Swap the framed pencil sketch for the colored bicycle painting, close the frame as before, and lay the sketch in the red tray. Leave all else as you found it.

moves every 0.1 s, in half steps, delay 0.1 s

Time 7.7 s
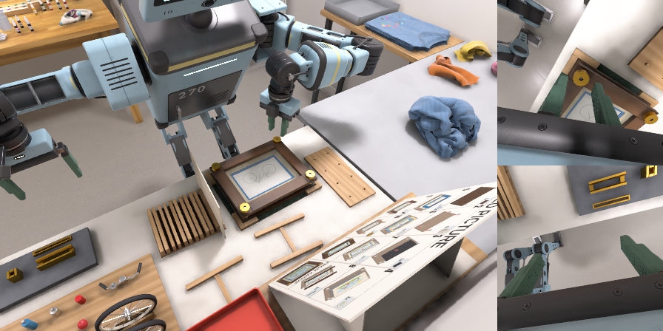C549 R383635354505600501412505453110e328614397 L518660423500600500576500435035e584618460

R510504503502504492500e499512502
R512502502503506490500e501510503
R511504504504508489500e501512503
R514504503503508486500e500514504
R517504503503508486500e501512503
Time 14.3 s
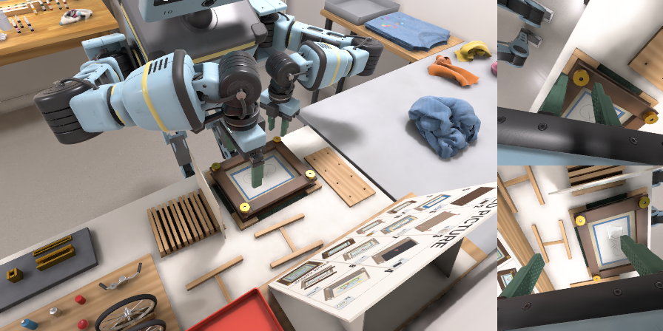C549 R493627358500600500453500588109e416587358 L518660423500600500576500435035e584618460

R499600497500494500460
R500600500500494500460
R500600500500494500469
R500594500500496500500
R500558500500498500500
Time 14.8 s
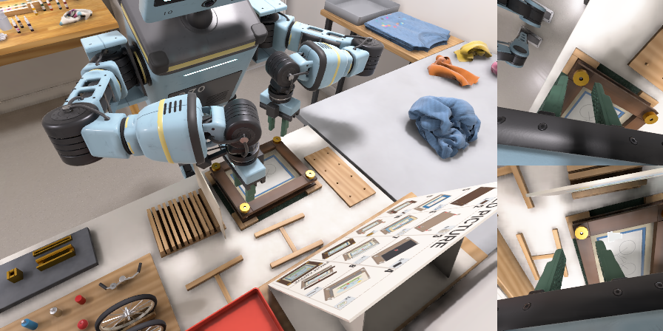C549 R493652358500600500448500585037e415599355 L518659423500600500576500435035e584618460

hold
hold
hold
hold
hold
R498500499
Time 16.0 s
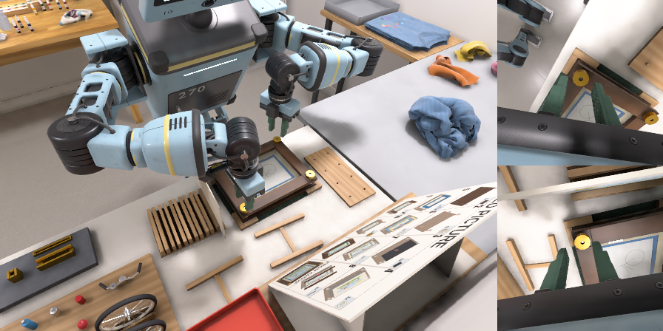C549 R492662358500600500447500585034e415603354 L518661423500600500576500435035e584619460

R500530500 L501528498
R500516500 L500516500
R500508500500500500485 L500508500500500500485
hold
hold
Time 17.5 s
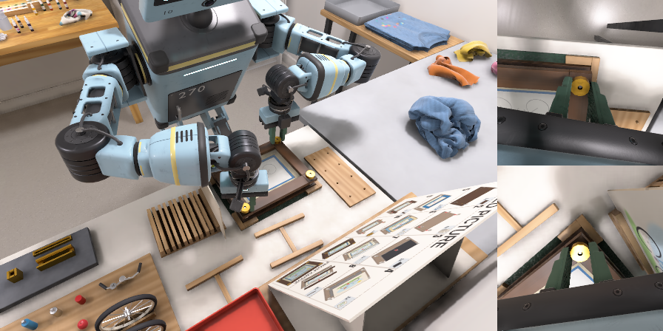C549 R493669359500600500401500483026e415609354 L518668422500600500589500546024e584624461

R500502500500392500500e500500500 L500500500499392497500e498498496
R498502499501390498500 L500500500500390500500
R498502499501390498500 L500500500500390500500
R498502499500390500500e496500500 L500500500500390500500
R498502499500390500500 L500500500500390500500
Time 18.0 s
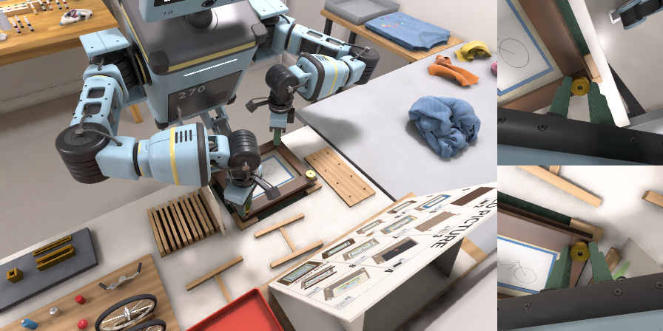C549 R493669359500600500465500406026e415609354 L518668422500600500505500600024e583626461

R500502500500390500500 L500502500500390500500
R500502500501392498500e498502499 L500502500501390498500e498500496
R500502500501392498500 L500502500501390498500
R498502499500390500500 L498502499500392500500
R498502499500390500500e500500500 L498502499500392500500
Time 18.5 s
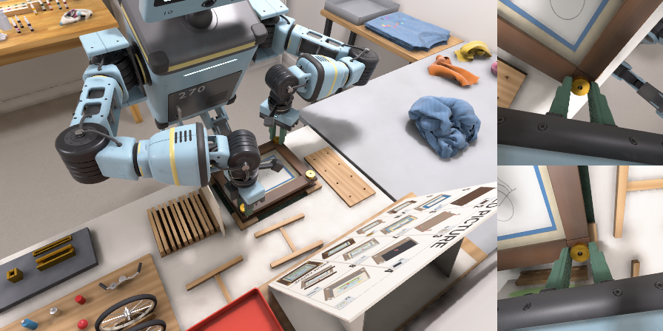C549 R493669359500600500564500423026e415610354 L518668422500600500415500553024e583626461

R500502500500390500500 L500502500498390499500
R500502500500390500500 L500502500498390499500e501502503
R500502500501390498500 L500502500500390500500e505478503
R498502499501390498500 L500502500500390500500
R498502499501390498500e498500499 L500502500500390500500e502492501
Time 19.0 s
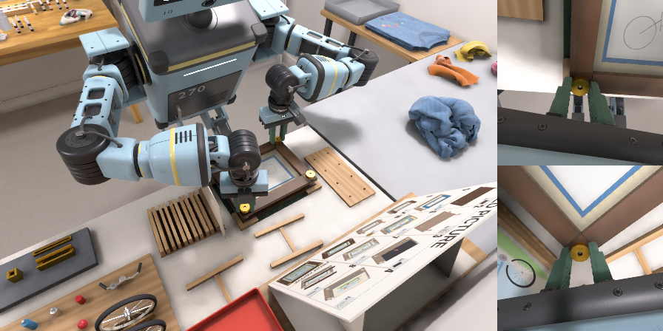C549 R493669359500600500596500527026e415611354 L518668422500600500417500445024e583625461

R500502500501390498500 L500502500500390500500
R500502500501390498500 L500502500501390498500
R498502499501398498500e496500500 L500502500501398498500
R498502499501438498500 L500502500500438500500
R498502499501478498500 L500502500500478500500
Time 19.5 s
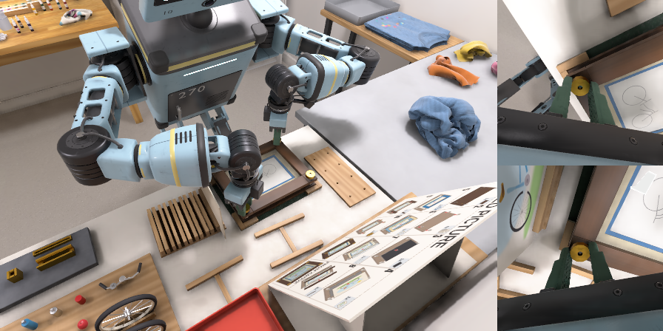C549 R493669359500600500536500593026e415610354 L518668422500600500494500400024e583626461

hold
hold
R498502499500548500514 L500502500500548500514
R498502499502596501507 L500502500500594500509
R500502500502610501500e500498500 L500502500500610500500e501492498
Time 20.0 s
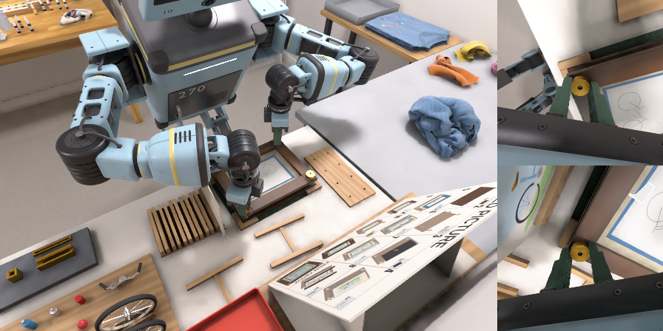C549 R492669359500600499540500592031e415611354 L518668422500600500490500401025e583626461

R502500501500610500500 L500500500500610500500
R502498501500610500500 L500498500500610500500
R500498500500610500500e500496500 L500498500500610500500
R500500500499610502500 L500500500502610501500
R500500500499608502500 L500500500502610501500e502494501
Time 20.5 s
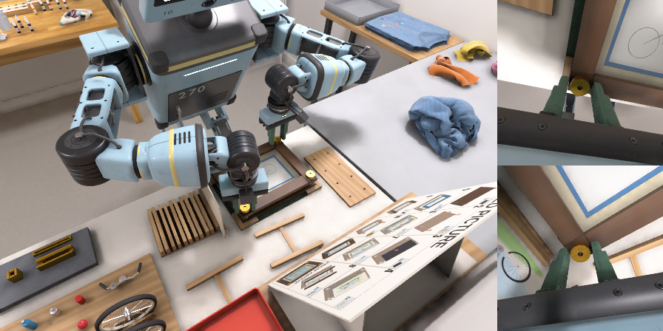C549 R492670359500600500599500510033e414610354 L518668422500600500409500459033e583624461

R500500500500608500500 L500500500500610500500
R500500500500610500500e500494500 L500500500500610500500
R500502500502610501500 L500502500500608500500
R500500500500610500500 L500500500500608500500
R500500500500610500500e500496500 L500500500500610500500e500490500
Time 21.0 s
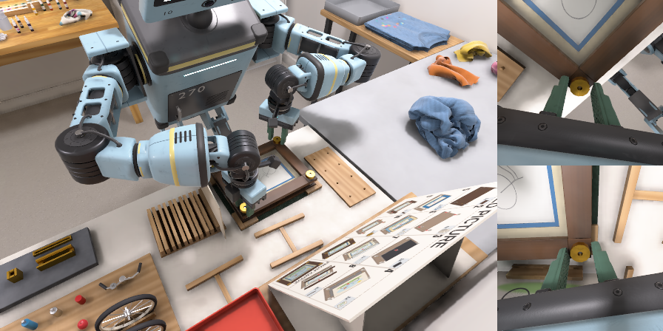C549 R492670359500600500559500419033e415610354 L518668422500600500419500559033e584624461

R500500500500608500500 L500500500500610500500
R500500500500608500500 L500500500500608500500
R500500500502610501500e500498500 L500500500502610501500
R500500500502610501500 L500500500502610501500
R500500500499608502500e502492501 L500500500500608500500
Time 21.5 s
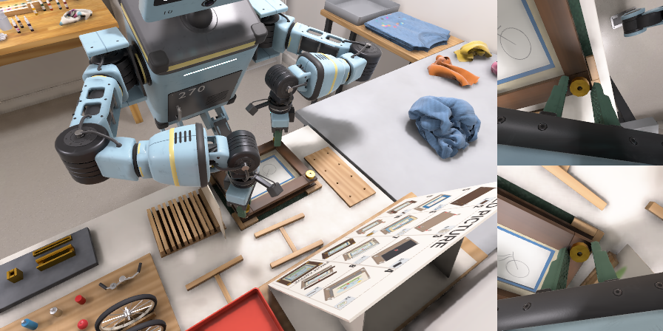C549 R492670359500600500459500409033e415609354 L518668422500600500511500599033e584622461

R500500500499610502500 L500500500500610500500
R500498500500610500500 L500500500500610500500
R500500500500610500500e497496501 L500500500499610502500e500492500
R500500500500608500500 L500500500499610502500
R502500501500608500500 L502500501500608500500
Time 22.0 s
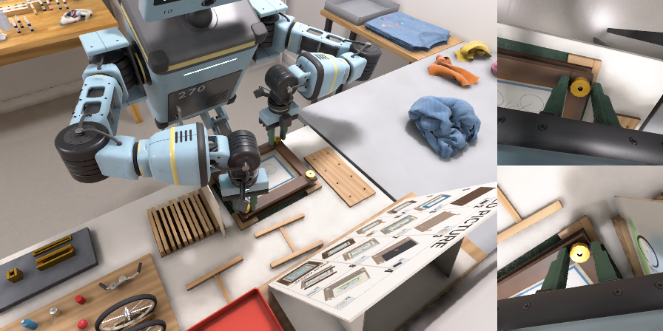C549 R492670359500600500400500500033e415608354 L518668422500600500595500530033e584621461

R500500500500610500500e500496500 L500500500500608500500
R500500500500610500500 L500500500500610500500
R500500500500602500500e502490501 L500500500500602500500
R500500500500564500500 L501500498500562500500
R500500500500514500487 L500500500500514500487
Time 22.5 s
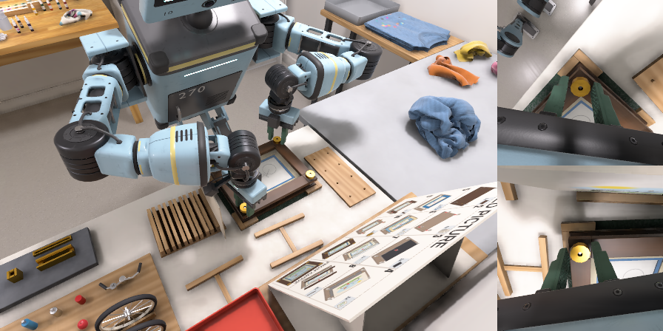C549 R492670359500600500444500583033e415606354 L518668422500600500579500438033e584621461

R500500500500456500500 L500500500500458500500
R500500500501412498500 L500500500500412500500e500498500
R500500500501394498500 L500500500500392500500
R500500500500390500500 L500500500500390500492
R500500500500390500492e500500500 L500500500500390500500
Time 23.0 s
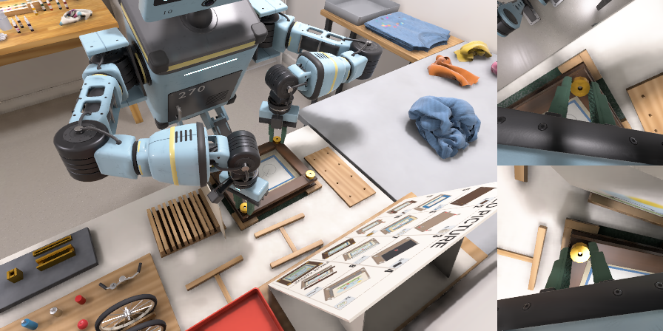C549 R492670359500600500410500545025e415608354 L518668422500600500599500485026e584621461

R500500500500390500500 L500500500500390500500e500500500
R500500500498390499500 L500500500500390500500
R500500500501390498500 L500500500500390500500
R498500499501390498500e498504499 L500500500500392500500
R498500499500390500500 L500500500501392498500e499498497
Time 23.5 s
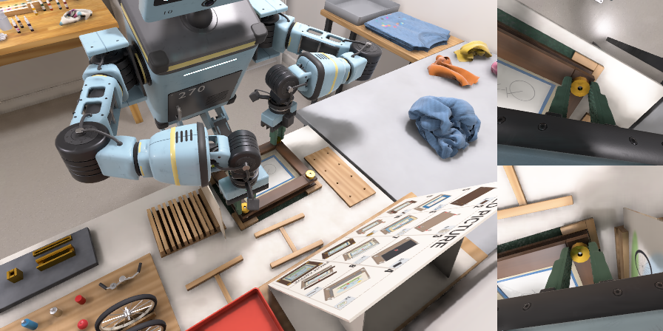C549 R493670359500600500423500436025e415609354 L518668422500600500554500584025e584623461

R498500499500390500500 L500500500501390498500
R498500499500392500500 L500500500500390500500
R500500500500392500500e500502500 L500500500500390500500
R500500500501390498500 L500500500501390498500
R498500499501390498500e497498501 L500500500501390498500e499498497
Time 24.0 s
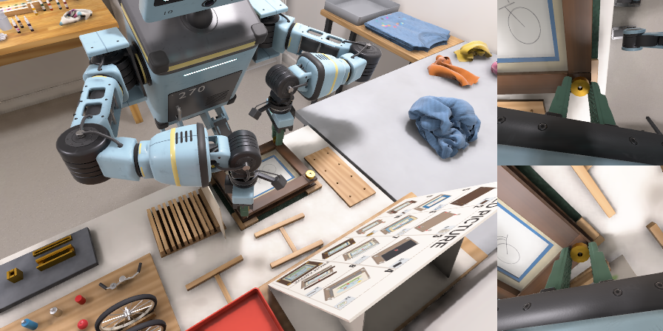C549 R493670359499600500506500400025e415610354 L518668422500600500463500593025e584623461

R498500499501390498500 L500500500498390499500
R498500499500390500500 L500500500498390499500
R498500499500392500500e500500500 L500500500500392500500
R501500498498392499500 L500500500501392498500
R501500498498390499500 L500500500501390498500e499500497
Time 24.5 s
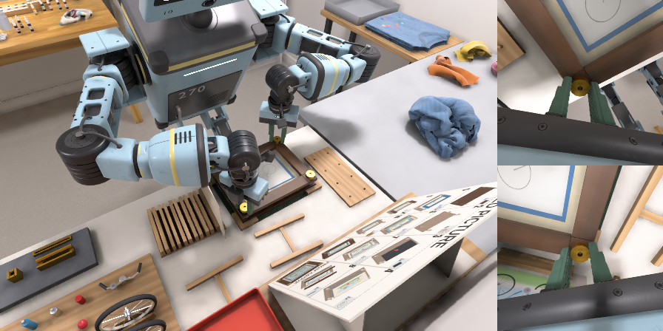C549 R493669359500600500590500456025e415610354 L518668422500600500401500515025e584624461

R498500499498390499500 L500500500500390500500
R498500499501390498500e500496500 L500500500500390500500
R500500500501390498500 L500500500500390500500
R500500500499390497500 L500502500500390500500
R500500500499390497500e498502499 L500502500500390500500e497502498
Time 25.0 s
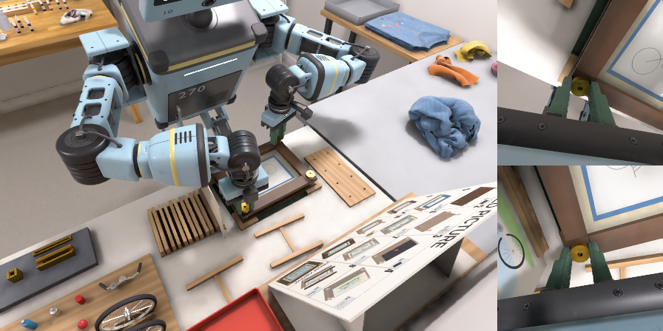C549 R493669359500600500583500556025e415610354 L518668422500600500438500422025e583625461

R500500500500398500500 L500502500501398498500
R500500500500438500500 L500502500501438498500
R500500500500478500500 L500502500500480500500
hold
L500502500500500500500
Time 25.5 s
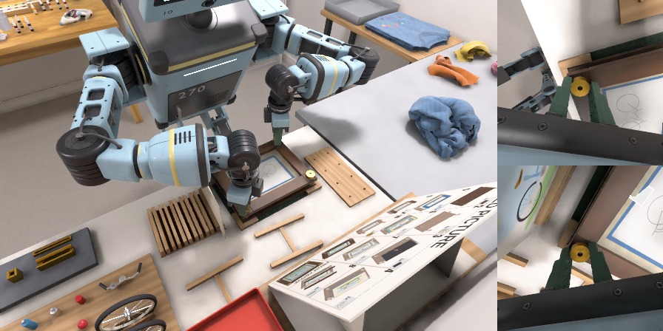C549 R493669359500600500527500596025e415611354 L518668422500600500503500400025e583626461

hold
R498500499500508500515 L500502500500508500514
R500500500500548500508 L500502500500546500508
R500500500500588500500e500494500 L500502500500588500500
R500502500500606500500 L500500500500606500500
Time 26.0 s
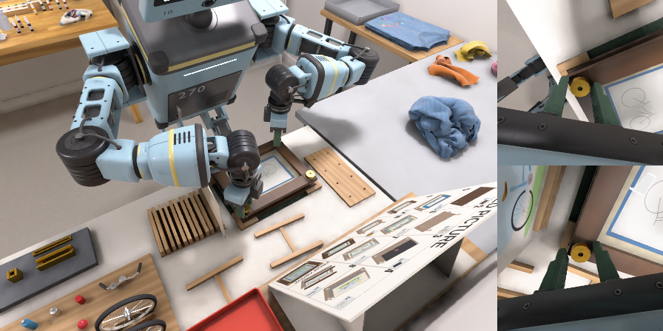C549 R492669359500600500550500586033e414611354 L518668422500600500479500402033e583626461

R500500500500610500500 L500498500500610500500e499488497
R500500500502610501500 L498500499500610500500
R500500500502608501500e502492501 L500500500500610500500
R500500500500608500500 L500500500502610501500
R501500498499610502500 L500500500502608501500
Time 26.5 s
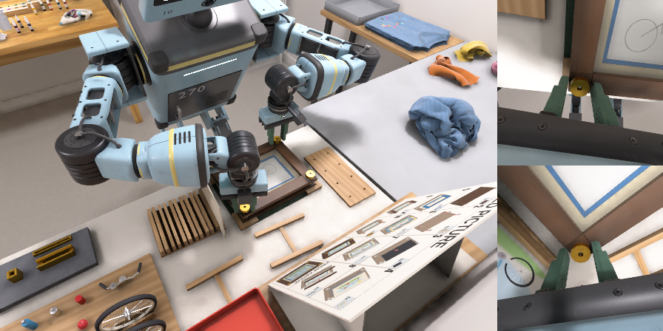C549 R492669359500600500600500500033e414610354 L518668422500600500405500470033e584624461

R500502500501610503500 L500500500500608500500
R502500501500608500500e500494500 L500500500500610500500
R500500500500610500500 L500500500500610500500
R498498499500610500500 L500500500500610500500
R500500500500610500500e500496500 L500500500500610500500e503492502
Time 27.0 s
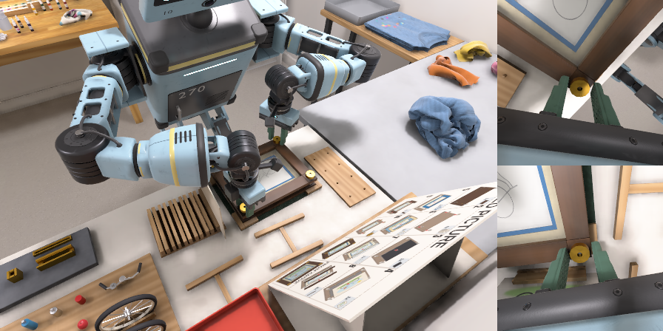C549 R492670359500600500550500413033e415610354 L518668422500600500426500567033e583624461

R500500500502610501500 L500500500502608501500
R500500500501608503500 L500500500502608501500
R500500500499608502500e500498500 L500500500500610500500
R502500501500610500500 L500500500500610500500e501492498
R500500500500610500500 L500498500500610500500
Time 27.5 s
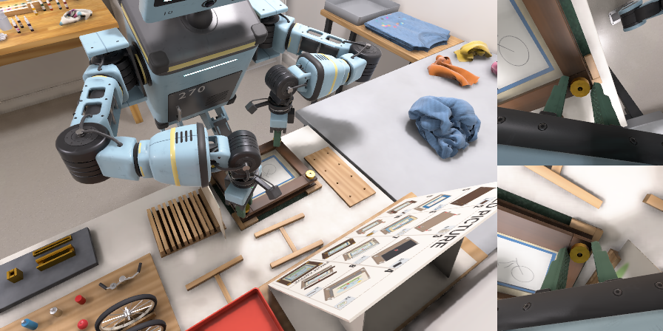C549 R493670359500600500450500413033e415609354 L518668422500600500521500598033e584623461

R498500499500610500500e500496500 L500498500499610502500
R500500500500608500500 L500500500499608502500
R500498500500608500500e502492501 L500500500500608500500
R500500500502610501500 L500502500500610500500
R500500500500610500500 L500502500500610500500
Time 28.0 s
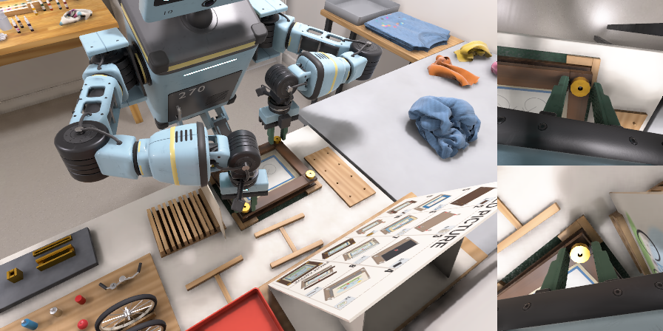C549 R492669359500600500400500500033e415608354 L518668422500600500595500531033e584621461

R499502502500610500500e500494500 L502502501500608500500
R500500500500610500500 L500498500500610500500
R500500500500602500500 L500498500502602501500e499490497
R500500500500562500500 L501500498500562500500
R500500500500514500487 L501500498500514500487
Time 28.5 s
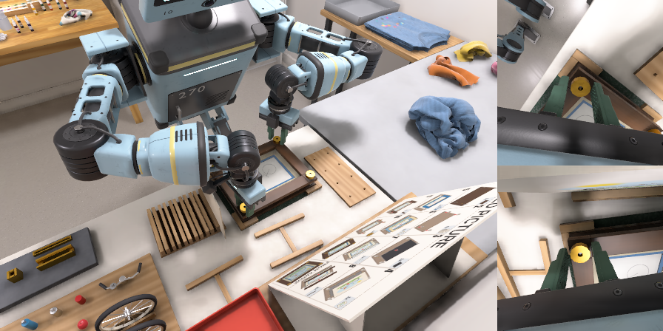C549 R492670359500600500444500583033e415607354 L518668422500600500579500438033e584620461

R500500500500456500500 L500500500500458500500
R500500500500412500500e500502500 L500500500500412500500
R500500500500394500500 L500500500500392500500
R500500500500390500500e500502500 L500500500500390500500
R500500500500390500493 L500500500498390499491
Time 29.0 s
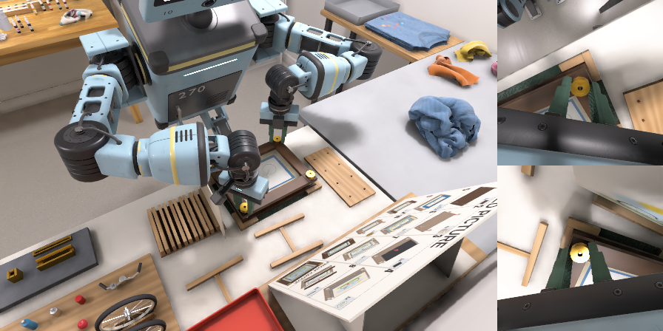C549 R492669359500600500406500535024e415608354 L518668422500600500600500496026e584621461

R500500500500390500504e500502500 L500500500498390499500
R500500500501390498500 L500500500500390500500
R500500500501390498500e498502499 L500500500500390500500e498498499
R500500500501390498500 L500500500500390500500
R500500500501390498500 L500500500500390500500
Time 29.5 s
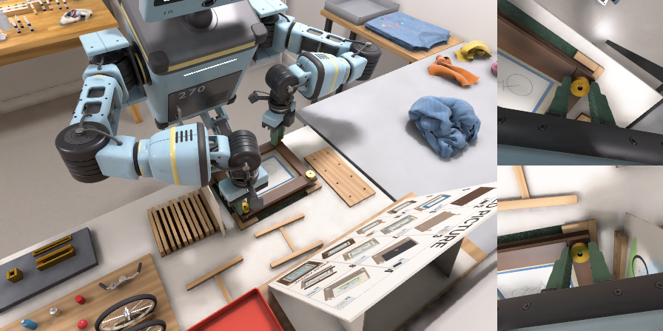C549 R493669359499600500431500428024e415609354 L518668422500600500544500590026e584622461

R500500500501392498500e500498500 L500500500500392500500
R500500500501392498500 L500500500500392500500
R500502500501390498500 L500502500500390500500e500498500
R498502499501390498500 L500502500501390498500
R498502499501390498500e498504499 L500502500501390498500
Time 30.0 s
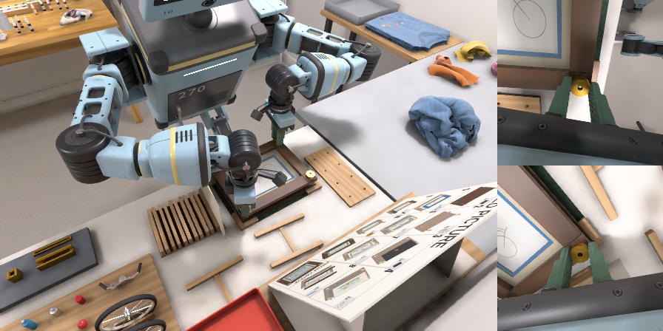C549 R493669359500600500517500401024e415609354 L518668422500600500454500589026e584623461

R498502499500390500500 L500502500500390500500
R500502500500390500500e500502500 L500502500500390500500
R500502500500392500500 L500502500500392500500
R498502499501392498500e498500499 L500502500500392500500e499500502
R498502499501390498500 L500502500501390498500
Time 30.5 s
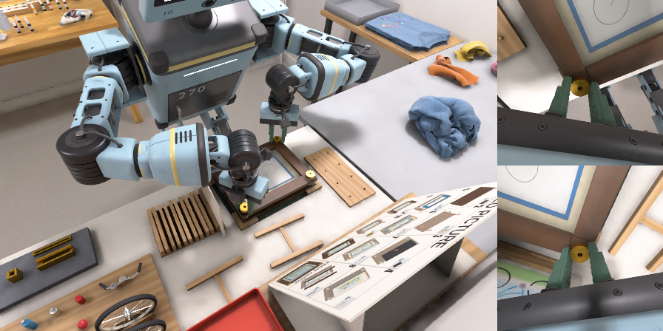C549 R493669359500600500594500465024e415610354 L518668422499600500400499505026e584624461

R498502499500390500500 L500502500501390498500
R501502498499390497500e500498500 L500502500499390497500
R501502498499390497500 L500502500499390497500
R500502500501390498500 L500502500500390500500
R500502500501392498500 L500502500500392500500e500500500
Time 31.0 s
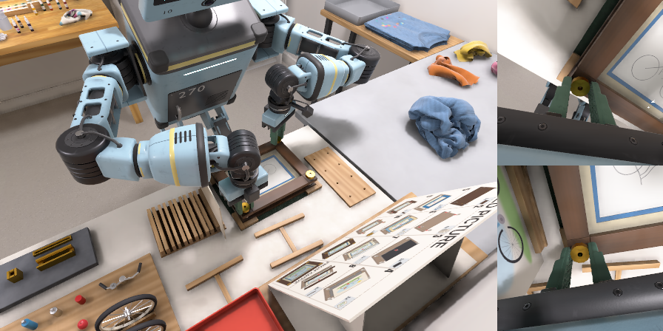C549 R492669359500600500570500572024e415611354 L518668422500600500456500410026e583625461

R500502500501398498500 L500502500500398500500
R500502500501436498500 L500502500500436500500
hold
hold
L500502500500500500500
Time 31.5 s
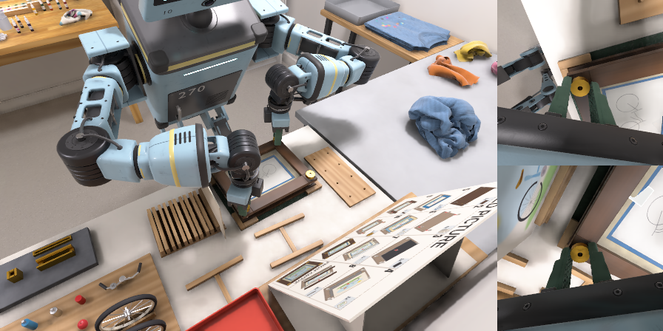C549 R492669359500600500528500596024e415611354 L518668422500600500503500400026e583625461

hold
R500502500500508500514e500494500 L500502500500508500514
R500502500500546500509e500492500 L500502500500548500507
R501500498501588498500 L500502500500590500500
R500498500500606500500 L500500500500606500500
R500500500500608500500e500496500 L500500500500608500500
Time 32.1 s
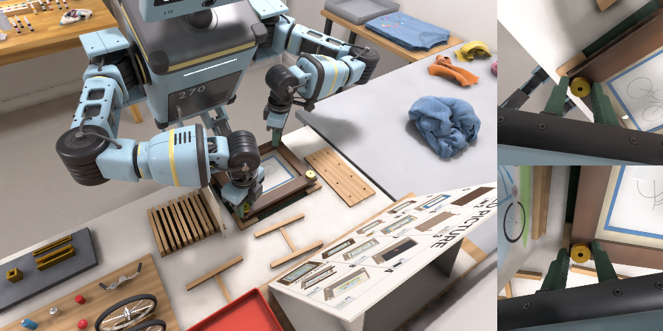C549 R492670359500600500574500567033e415611354 L518668422500600500450500414033e583625461

R502500501500608500500 L500500500502610501500
R500498500500610500500 L500500500502610501500e499488497
R500500500500610500500 L500498500500610500500
R500500500500610500500e500496500 L500498500500610500500
R500500500502610501500 L500500500500608500500
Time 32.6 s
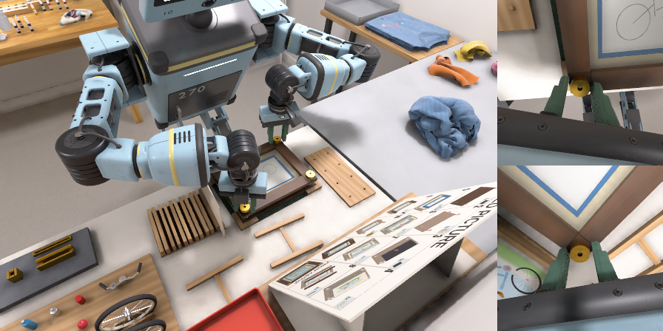C549 R492670359501600500598499479033e414610354 L518668422500600500400500490033e584624461

R500500500502610501500 L500500500500608500500
R500502500501610503500e502494501 L500500500500610500500
R500500500499608502500 L500500500502610501500
R500498500500608500500 L500500500502610501500
R500500500500610500500e500498500 L500502500500610500500e502496501
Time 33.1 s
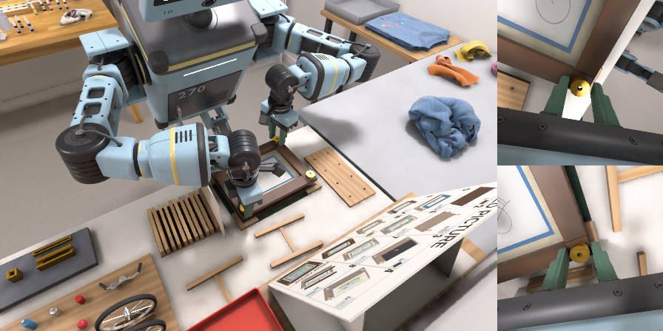C549 R493669359500600500531500405033e415609354 L518668422500600500442500581033e584623461

R500500500500610500500 L500500500500608500500
R500500500500610500500 L500500500500608500500
R500502500502608501500e500496500 L500500500499610502500
R500500500502608501500 L500500500500610500500e503494502
R500498500499610502500 L500498500500610500500
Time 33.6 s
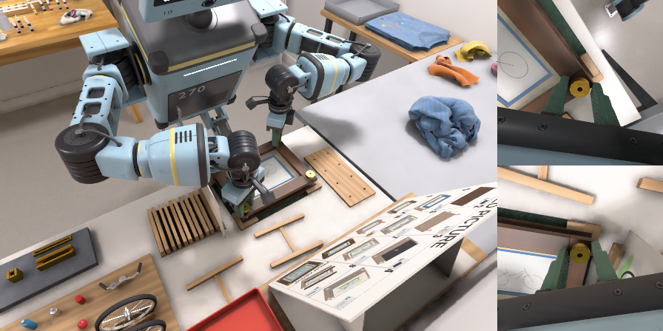C549 R492670359500600500433500425033e415609354 L518668422500600500541500591033e584623461

R500500500500610500500 L500500500500610500500
R500502500500610500500e500498500 L500502500500608500500
R500500500500610500500 L500500500500608500500
R500498500500608500500 L500500500502610501500e503492502
R500500500502608501500 L500500500502610501500
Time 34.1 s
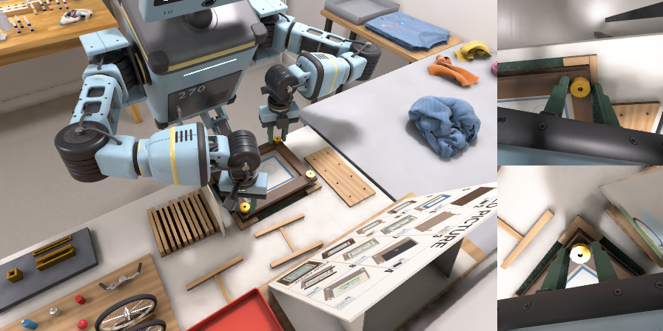C549 R493670359500600500402500521033e415608354 L518668422500600500599500510033e584622461

R500500500500610500500e500496500 L500500500500608500500
R500500500500602500500 L500500500499602502500
R500498500500564500500 L500500500500564500500
R500500500500514500487 L500500500500514500487
R500502500500456500500e502494501 L501500498500456500500
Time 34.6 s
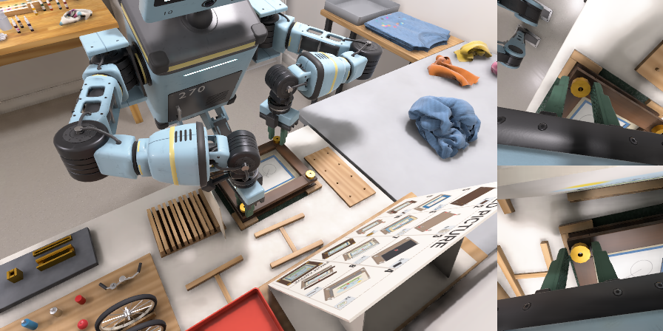C549 R492669359500600500447500585033e415608354 L518668422500600500577500436031e584621461

R500502500500412500500 L500500500500412500500
R500500500500394500500 L500500500500394500500e502500501
R500500500500390500500 L500500500500390500500
R500500500500390500493e500500500 L500500500500390500490
R500500500501390498504 L500500500500390500500
